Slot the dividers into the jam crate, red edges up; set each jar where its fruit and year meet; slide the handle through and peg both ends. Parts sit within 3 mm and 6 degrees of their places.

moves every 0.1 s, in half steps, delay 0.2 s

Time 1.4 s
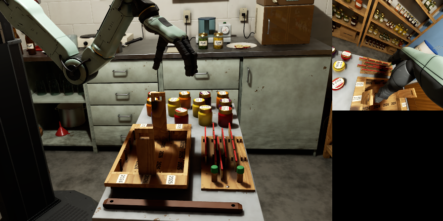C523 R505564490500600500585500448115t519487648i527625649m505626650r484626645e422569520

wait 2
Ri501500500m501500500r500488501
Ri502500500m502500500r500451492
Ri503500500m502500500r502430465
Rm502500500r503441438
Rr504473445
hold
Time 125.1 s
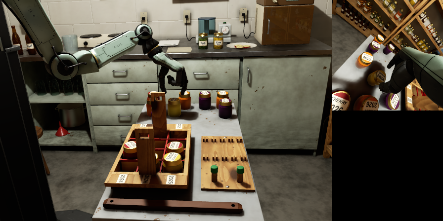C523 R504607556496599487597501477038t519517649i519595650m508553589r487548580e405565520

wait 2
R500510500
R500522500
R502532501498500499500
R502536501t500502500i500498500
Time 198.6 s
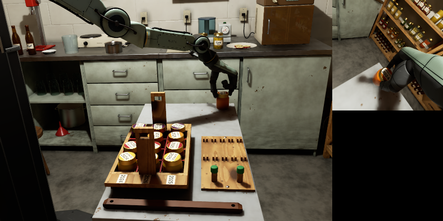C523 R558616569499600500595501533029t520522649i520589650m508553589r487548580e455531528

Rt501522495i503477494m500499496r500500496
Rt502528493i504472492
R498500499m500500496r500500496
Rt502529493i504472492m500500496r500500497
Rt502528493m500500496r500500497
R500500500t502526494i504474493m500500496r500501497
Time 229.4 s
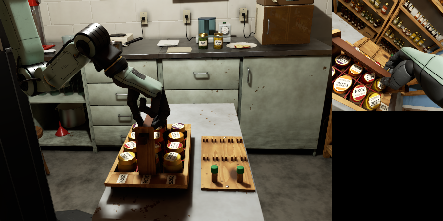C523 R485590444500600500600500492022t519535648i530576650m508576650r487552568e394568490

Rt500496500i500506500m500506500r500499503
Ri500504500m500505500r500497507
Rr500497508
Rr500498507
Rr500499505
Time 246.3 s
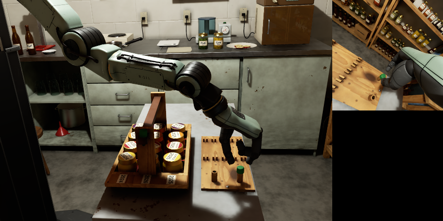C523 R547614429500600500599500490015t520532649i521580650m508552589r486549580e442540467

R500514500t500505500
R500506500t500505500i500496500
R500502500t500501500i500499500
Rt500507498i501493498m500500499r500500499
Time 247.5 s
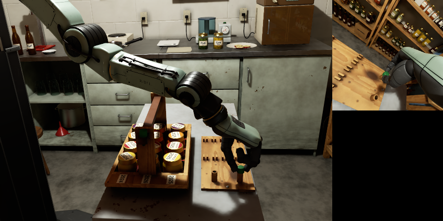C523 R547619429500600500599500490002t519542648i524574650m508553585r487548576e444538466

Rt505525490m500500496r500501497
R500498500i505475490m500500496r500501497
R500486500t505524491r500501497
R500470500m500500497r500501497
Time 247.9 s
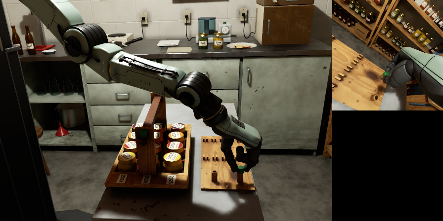C523 R547619429500600500599500490002t518542648i521573649m508553580r486549572e444538466

R500444500
R500420500t505523491m500501498r500501498
R500404500
R500396500
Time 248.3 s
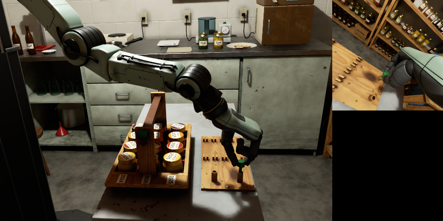C523 R547610429500600500599500490002t518542648i524573650m508553577r486550568e441541468

R499394502t506523491i501476490r500501500
R497396505
R489398517
R476404532
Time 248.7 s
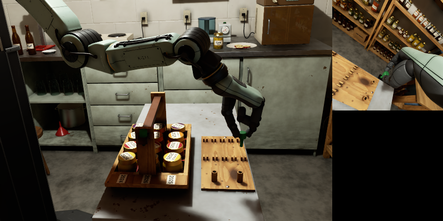C523 R546587429501600500599499490003t519542648i522574650m508554576r486551568e441541468

R460424553t505525491
R447446569
R438472578
R436490581
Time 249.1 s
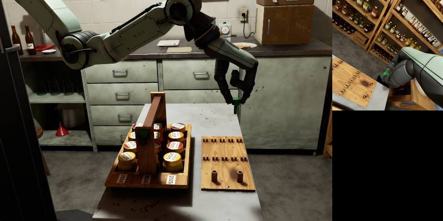C523 R540568438501600499599499490003t522542648i521573649m508554576r486551568e437546473

R435498583
R436500586t501524491
R434502585
R434502585
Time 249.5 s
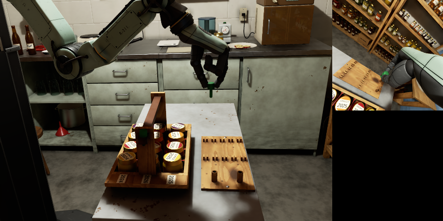C523 R527565454501600499599499490003t523542648i521573649m508554576r486551568e429554481

R434502585
R434502585
R434504585
R434506585
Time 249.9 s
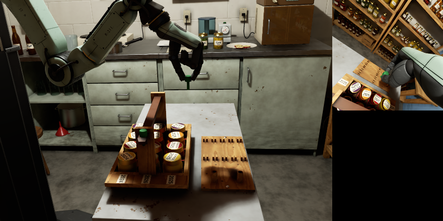C523 R511565475501600499599499490003t523542648i521573649m508554576r486551568e414563493

R439512581t500523491i504476491
R442522574
R456532556
R471538537
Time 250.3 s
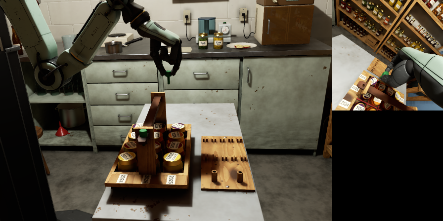C523 R498567491501600499599499490003t522542648i521573649m508554576r486551568e404567498

R485534519
R496524507
R501512503t500522492
hold
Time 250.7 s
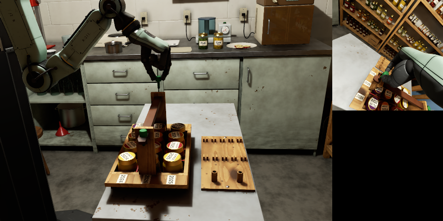C523 R491574500500600500599500490003t522542648i521574650m508554576r486551568e392569501

hold
hold
hold
R499502497
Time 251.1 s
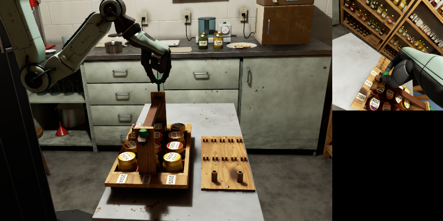C523 R491575500500600500599500490003t521542648i521574650m508554576r486551568e391569502

R498506495
R497508494
R497508494
R498510495
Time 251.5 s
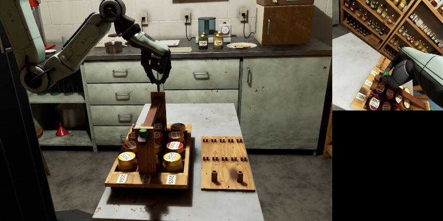C523 R491576499500600500599500490003t520542648i521574650m508554576r486551568e390569501

R501510498
R500510500
R500508500
R500504500
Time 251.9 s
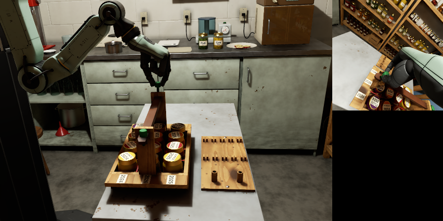C523 R490578499500600500600500490003t520542648i521574650m508554576r486551568e389569501

hold
hold
R500504500
R501508503
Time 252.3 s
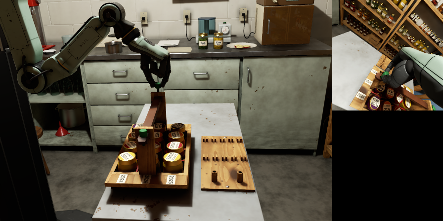C523 R490579499500600500599500490003t520542648i521574650m508554576r486551568e389569501

R500512504
R500516504
R499516502
R500518500
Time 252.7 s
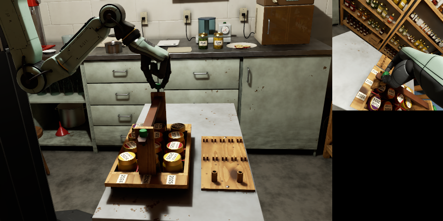C523 R491580499500600500599500490003t520542648i521574650m508554576r486551568e388569502

R500518500
R499516502
hold
hold
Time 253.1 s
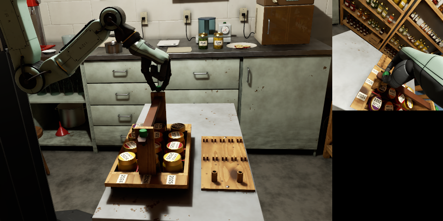C523 R491582499500600500599500490003t520542648i521574650m508554576r486551568e387570502

R500504500t501517495i503482494
R500500500t500506498i501494498
Rt500499500i500501500
R498498499
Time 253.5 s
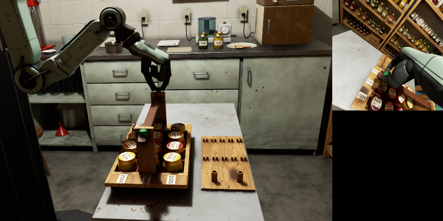C523 R491582499500600500599500490003t520541648i521574650m508554576r486551568e387570502

R498488499
R503476499t500499500i500500499
R514474499t500498500i499502500
R523480499t500496500m500500502r500499502
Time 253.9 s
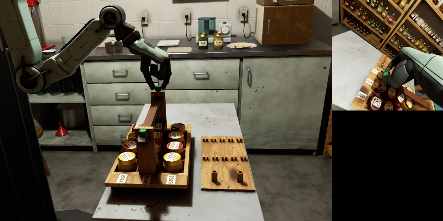C523 R491579499500600500599500490006t520540648i521575649m508554576r486551568e388569502

R530492498t500496500i500502501m500501505r500498506
R528504499t500497500m500499505r500499506
R516514500t500498500m500499508r500499507
R504520500m500500505r500499506
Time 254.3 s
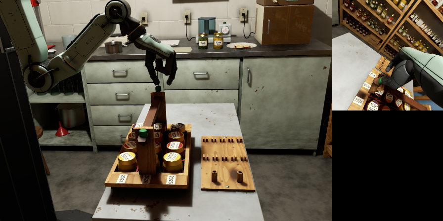C523 R497577499500600500599500490011t520536648i521578650m508554580r486550573e395568501

R498524499m499501504
R498534499m500500503
R501540498t500497502m500500502
R502546496t500496502m500500502
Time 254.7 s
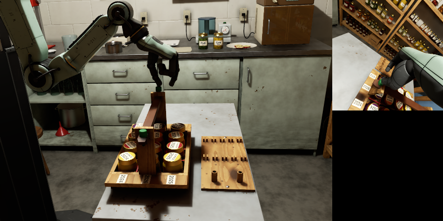C523 R497578499500600500599500490010t520537647i521578650m508554586r487549578e395568501

R502546496t500495502m500499502
hold
Rt500494503
Rt500493503
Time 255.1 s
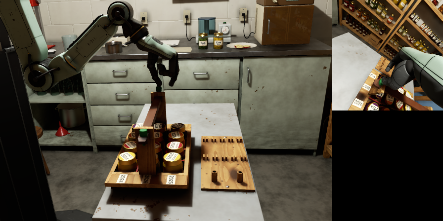C523 R497578499500600500599500490009t519538647i521578650m508553588r487549579e395568501

hold
Rt500492503
R500544496t500491503
R502530496
R501514498t500490503
R500510500t500490502
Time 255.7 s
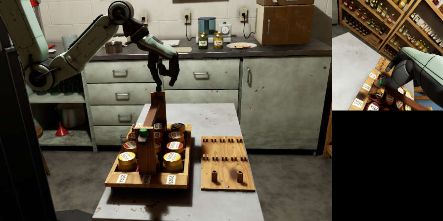C523 R497578499499600500599501490008t519538648i521578650m508552589r487549579e396568501

hold
R495512502t500492501
R495512504
hold
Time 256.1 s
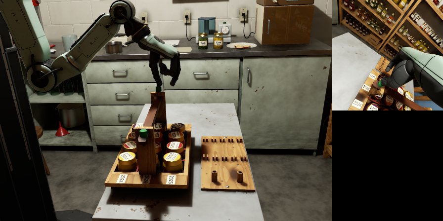C523 R498578499499600500599501490012t519534650i521578650m508552589r487549579e396568501

R498512504t501492501
Rt502494500
Rt502497500
Rt503499500
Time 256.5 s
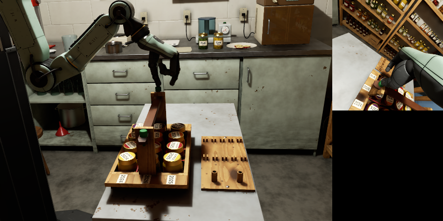C523 R498578500500600500599500490016t518530650i521578650m508552589r487549579e396568501

R500510500t502501500
Rt503502500
Rt503504499
Rt503505499
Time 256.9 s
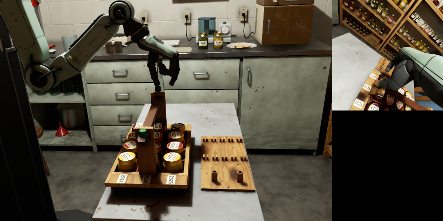C523 R497578500499600500599501490018t519528650i521578650m508552589r487549579e396568501

Rt502504499i499502500
R500498500t502503499r500500501
R498490499
R488488498m500500501
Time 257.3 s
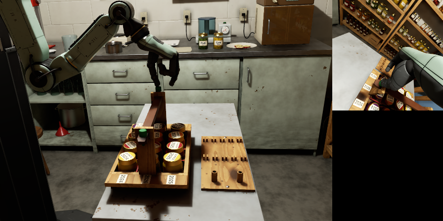C523 R497578500499600500599501490016t519530649i521578650m508552589r487549579e396568501

R471492498t499500501
R467500498
R472508497
R488518498
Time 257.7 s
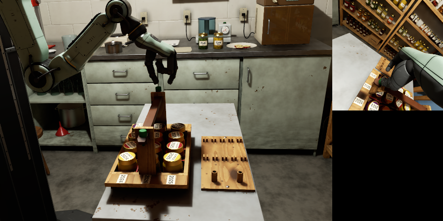C523 R493576500500600500599500490015t520532649i520580650m508552590r487549579e392569501

R497524501t499503500i500497500
R500522500t500507500i501494500
R500516500
R500508500t501505499i501495499m500500499
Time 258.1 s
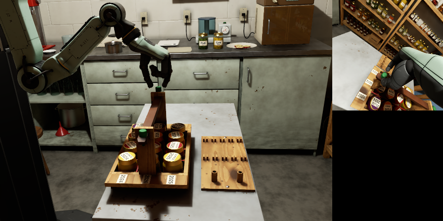C523 R491580499500600500599500490013t519534649i520579650m508552590r487549579e388569502

Rt501512496i502488496m500500497r500500498
Rt500501500i500498500m499500500r500499500
Rt500509498i501492498m500500499r500500499
Rt502520494i503481494m500500497r500500497
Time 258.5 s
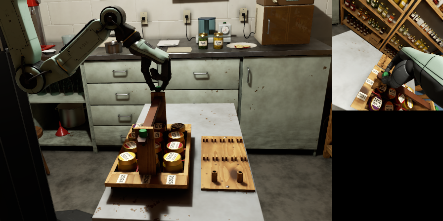C523 R491582499500600500599500490004t520540648i521573650m508552588r487549579e387570502

Rt503528489i505474489
Rt502525491i504476491m500500496r500500496
R499500502t502523492i502477491m500500496r500500497
R500500504t502521493i500478492m500500496r500500497
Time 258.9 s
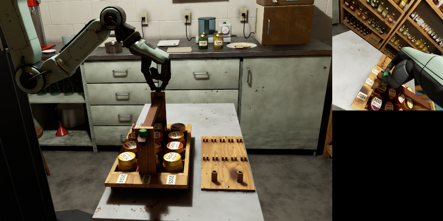C523 R491582499500600500599500490003t520541648i523573650m508552586r487549576e387570502

R500500504t504519494i503480493m500500496r500501497
Rt504518494i503482494m500500496r500501497
Rt504516495i503483494r500501497
Rt503515496i502485495m500501497r500501497
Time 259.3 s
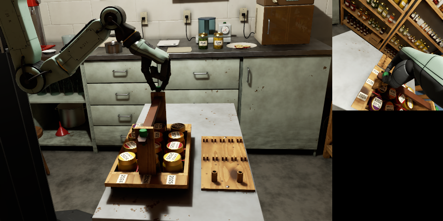C523 R491582500500600500599500490003t518541648i521573650m508552581r487549572e387570502

Rt503514496i502486495
Rt503513496m500501498r500501498
Ri501487496r500501499
R500502500
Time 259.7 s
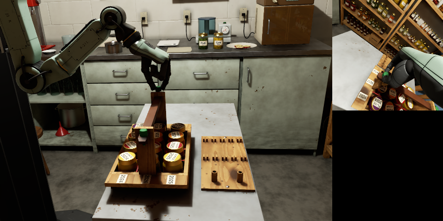C523 R491582500500600500599500490003t519541649i522573650m508553577r486550568e387570502

R500508500t503514496i502485496
R500512500i502485495
R500512500
Rt503513496i502486496
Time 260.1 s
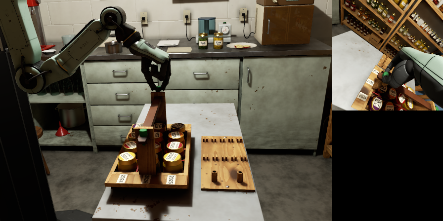C523 R491582500500600500599500490004t519541648i521573650m508554576r486551568e387570502

hold
R502500501500500500500t503515495i503485495
R500500500
hold
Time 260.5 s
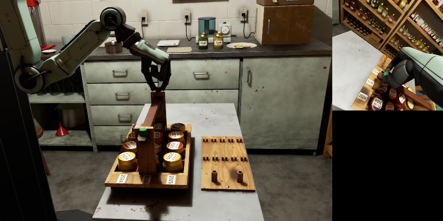C523 R491582500501600500599499490004t520540648i521573650m508554576r486551568e387570502

hold
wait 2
R500502500499500502500t501512497i501488496
Rt500505499i500495499
Rt500499500i500501500
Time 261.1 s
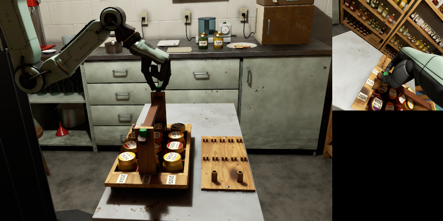C523 R491582500501600500599499490004t521540648i522573650m508554576r486551568e387570502

R498502499
Rt500499500
Ri500501500
Rt500497500i500502500
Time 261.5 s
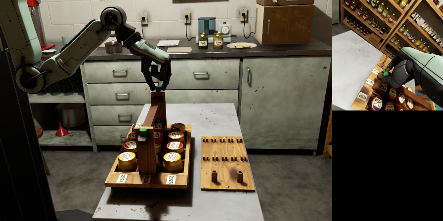C523 R491582500500600500599500490006t520539649i522575650m508554576r486551568e387570502

Rt501496500i500503500
Rt501497500
Rt500498500m500499505r500498504
Ri499500500m500498508r500497507
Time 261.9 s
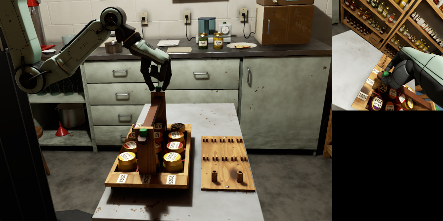C523 R491582500500600500599500490011t521535649i522578650m508554576r486551568e387570502

Rt499499500m500498509r500497508
R500498500m500500507r500499507
R500488500m500501505r500500505
R502476501m500500503
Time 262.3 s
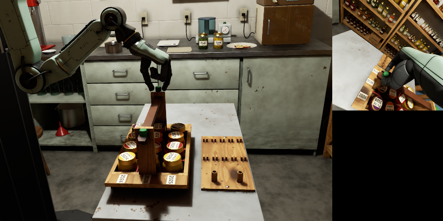C523 R491582500500600500599500490011t520535649i521578650m508551585r487548575e387570502

R513476498m500501502
R522480496r500500501
R530492495
R527504496501500503500
